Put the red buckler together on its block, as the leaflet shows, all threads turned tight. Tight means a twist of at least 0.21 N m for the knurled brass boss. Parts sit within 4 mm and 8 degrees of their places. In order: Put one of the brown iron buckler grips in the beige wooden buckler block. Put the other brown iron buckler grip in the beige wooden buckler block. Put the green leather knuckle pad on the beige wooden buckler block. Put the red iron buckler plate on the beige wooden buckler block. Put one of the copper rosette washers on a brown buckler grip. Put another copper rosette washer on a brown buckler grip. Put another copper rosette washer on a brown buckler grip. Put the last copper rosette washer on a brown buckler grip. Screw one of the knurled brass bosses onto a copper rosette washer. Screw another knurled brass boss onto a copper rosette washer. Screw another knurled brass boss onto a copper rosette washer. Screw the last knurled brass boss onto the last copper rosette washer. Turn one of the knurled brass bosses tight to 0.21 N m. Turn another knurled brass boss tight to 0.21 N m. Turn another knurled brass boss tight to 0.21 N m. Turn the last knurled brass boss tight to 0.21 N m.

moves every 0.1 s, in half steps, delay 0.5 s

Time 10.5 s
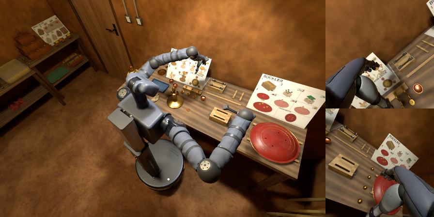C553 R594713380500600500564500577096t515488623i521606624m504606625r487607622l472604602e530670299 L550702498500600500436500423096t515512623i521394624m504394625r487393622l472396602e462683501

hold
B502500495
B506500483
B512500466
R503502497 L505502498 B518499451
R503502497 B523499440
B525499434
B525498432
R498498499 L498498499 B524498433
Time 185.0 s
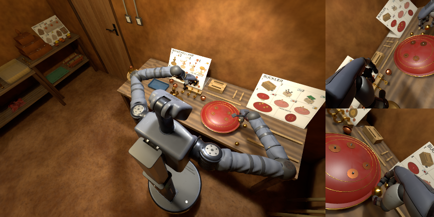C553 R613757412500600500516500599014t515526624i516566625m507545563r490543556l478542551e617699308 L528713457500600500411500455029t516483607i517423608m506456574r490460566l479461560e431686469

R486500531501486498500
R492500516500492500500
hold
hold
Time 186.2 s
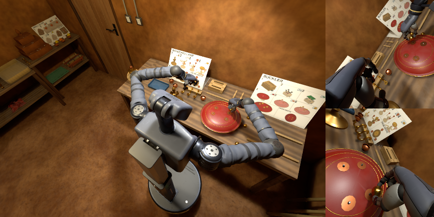C553 R603756434500600500480500598014t515526624i516566625m507545563r490543556l478542551e617701332 L528713457500600500411500455029t516483607i517423608m506456574r490460566l479461560e431686469

R498510499
R498510499
R500512500
R500510500
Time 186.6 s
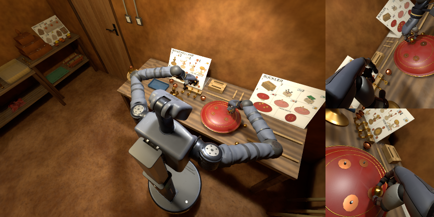C553 R603762434500600500480500598014t515526624i516566625m507545563r490543556l478542551e616704332 L528713457500600500411500455029t516483607i517423608m506456574r490460566l479461560e431686469

hold
R500502500
hold
hold
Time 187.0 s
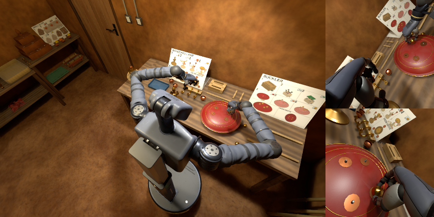C553 R603764434500600500480500598014t515526624i516566625m507545563r490543556l478542551e616705332 L528713457500600500411500455029t516483607i517423608m506456574r490460566l479461560e431686469

R516502490t502509498i501492498
R527502479t500503499i500497499e505492480
R530502472500502500500t499498500i500499500
R524504467t498494501i500498500
R512504464t499493501i501498499
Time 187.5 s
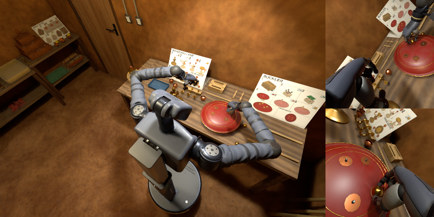C553 R603766434500600500480500598014t515526624i516566625m507545563r490543556l478542551e616706333 L528713457500600500411500455029t516483607i517423608m506456574r490460566l479461560e431686469

R504502467t500494500i502498499 L502498496
R493502472t500495500i502498499m500499505r500498503l500498504
R483502479m500498507r500499503l500499503 L496500500
R476500485m500498508r500498507l501498506 L496500500
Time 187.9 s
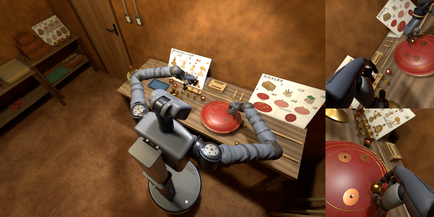C553 R607766432500600501480499598014t516529623i514572626m507545563r490543556l478542551e617704330 L528713458500600500411500455029t516483607i517423608m506456574r490460566l479461560e431686469

R469500490m500500506r500500504l500500503
R468500498i502501500r499500504l500500503
R470500508i502504501r500500502l500500502
R475502517i501507501m499500502r500500502
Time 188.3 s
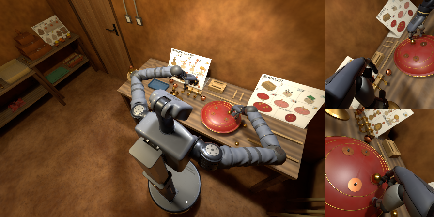C553 R609766426500600501481499598023t515521624i514574625m507545564r490543557l478541552e617704324 L529713457500600500411500455029t516483607i517423608m506456574r490460566l479461560e431686469

R483504523i500509501
R492502527i499510501r500499501l500500501
R503502528i498512502r500499501
R512502526i498513501l500499501
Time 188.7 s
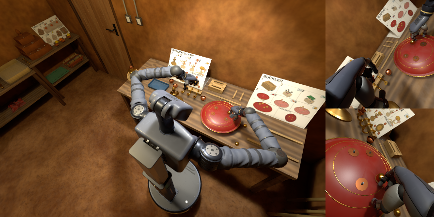C553 R605766423500600501481499598021t515520624i515569624m507543573r490541563l478540557e617704321 L528712457500600500411500455029t516483607i517423608m506456574r490460566l479461560e431686469

R521500521i498511501
R528500511 L504500500
R525500503i498500500
R520500494i499495500
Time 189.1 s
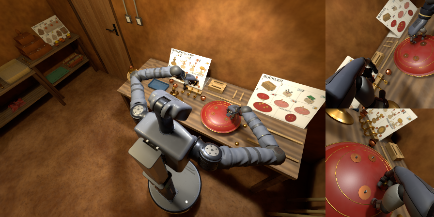C553 R601766427500600500480500598021t515520624i517568624m506543574r490541565l478540559e617705325 L528712457500600500411500455029t516483607i517423608m506456574r490460566l479461560e431686469

R518500489i499493499
R515500483i500492499
R508500477i501491499e504488482
R499500478i502491499e503490479 L498500499
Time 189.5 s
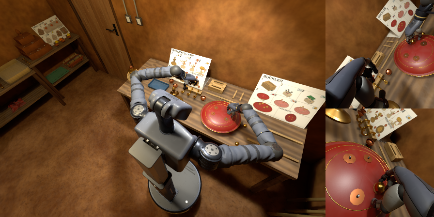C553 R604766431500600500480500598028t515520624i515582626m506543575r490540566l478539560e617705329 L528713457500600500411500455029t516483607i517423608m506456574r490460566l479461560e431686469

R491500476i502490500
R481500478
R476500485i502493500
R470500493
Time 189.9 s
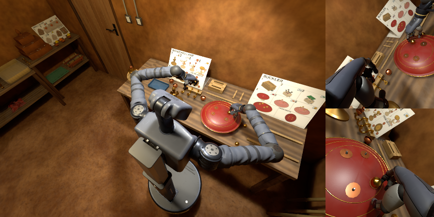C553 R608766429500600500481500598027t515519624i513580625m506543574r490540566l478539560e617705327 L528713457500600500411500455029t516483607i517423608m506456574r490460566l479461560e431686469

R471500502i502500500
R473502510i501503500
R479504517i500506501
R485504524i499509501
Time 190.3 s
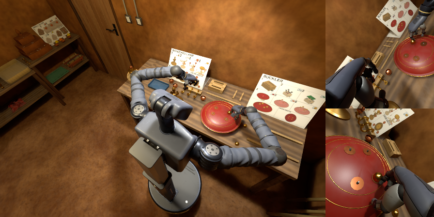C553 R608766424500600500481500598023t515519624i514573625m506543574r490540566l478539560e617704323 L528713457500600500411500455029t516483607i517423608m506456574r490460566l479461560e431686469

R492504527i499511502
R503502528i498513502
R514502526i498515502
R523502522i497514501
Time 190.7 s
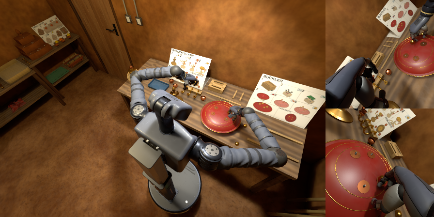C553 R603766424500600501481499598019t515520624i516565624m506543574r490540566l478539560e617704322 L528713457500600500411500455029t516483607i517423608m506456574r490460566l479461560e431686469

R531500514i497511500
R529500500 L504500500
R523498493i499499500
R517498486i500494500 L499498497
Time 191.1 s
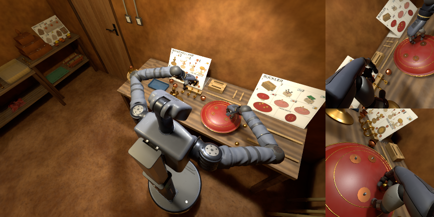C553 R600766428499600500480500598020t515520624i517567625m506543575r490540566l478539560e617705327 L528713457500600500411500455029t516483607i517423608m506456574r490460566l479461560e431686469

R513500482i500491500
R505502480i501490499 L498500499
R497502477i502489499
R489500477i502489499
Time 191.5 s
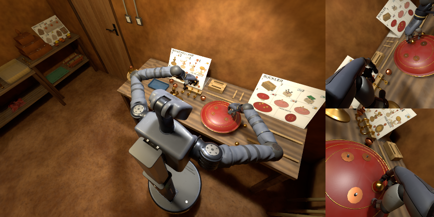C553 R606767431500600500480500598028t515520624i514582626m506543575r490540566l478539560e617705329 L528713457500600500411500455029t516483607i517423608m506456574r490460566l479461560e431686469

R480498477i503489499 L498498499
R474498486i502492500e502492490
R469498495i502495500
R472500505i501500501
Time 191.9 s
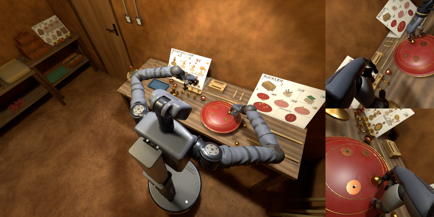C553 R609767428500600501481499598027t515519624i513580626m506543574r490540566l478539560e617705326 L528713457500600500411500455029t516483607i517423608m506456574r490460566l479461560e431686469

R476502513i501503501
R480504519i500506501
R487502523i499509501
R497502525i499511501
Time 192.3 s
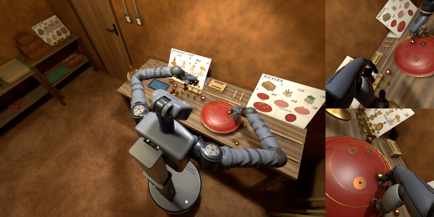C553 R607766423500600501481499598021t515519624i515569624m506543574r490540566l478539560e617704322 L528713457500600500411500455029t516483607i517423608m506456574r490460566l479461560e431686469

R505502527i498513501
R515502525i498515502
R526500521i497515501
R534502513i497512501
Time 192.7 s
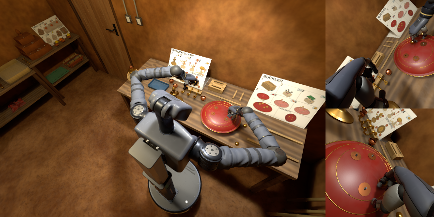C553 R602766425500600501481499598019t515520624i517565624m506543574r490540566l478539560e617704324 L528712457500600500411500455029t516483607i517423608m506456574r490460566l479461560e431686469

R530502501i497504500
R522498490i498499500
R517496486i500494500 L499498497
R509500491i501492499
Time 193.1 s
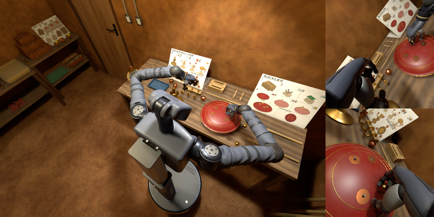C553 R600766429499600500479500598022t515520624i518570625m506543575r490540566l478539560e617705328 L527712457500600500411500455029t516483607i517423608m506456574r490460566l479461560e431686469

Ri502490499 L500500500
Ri502490499
R498500499i502490499 L498500499
hold
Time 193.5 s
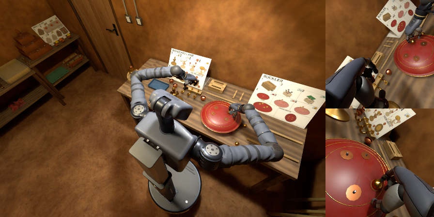C553 R607767430500600500480500598029t515519624i514583626m506543575r490540566l478539560e617705328 L528713457500600500411500455029t516483607i517423608m506456574r490460566l479461560e431686469

Ri501490500
hold
Ri501490499
R498500490i502491499
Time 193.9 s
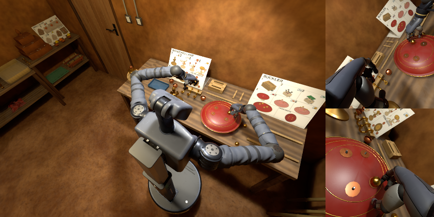C553 R608767429500600501481499598026t515519624i514579625m506543575r490540566l478539560e617705327 L528713457500600500411500455029t516483607i517423608m506456574r490460566l479461560e431686469

R498500479i502491499
R495500473
R488500473
R481500478i502495499
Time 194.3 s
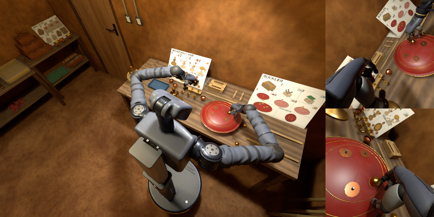C553 R608766429500600501481499598025t515519624i514576626m506543574r490540566l478539560e617705327 L528713457500600500411500455029t516483607i517423608m506456574r490460566l479461560e431686469

R475500486i501499500
R476500495i500503500
R477502503i500505501e501494503
R481502509i499507501
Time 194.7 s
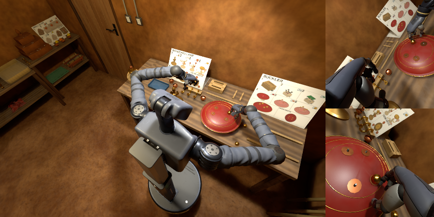C553 R609766426500600501481499598023t515519624i515572625m506543574r490540566l478539560e617705324 L528713457500600500411500455029t516483607i517423608m506456574r490460566l479461560e431686469

R482502516i499508501
R485502522i499509501
R495502526i499510501
R505500528i498511501
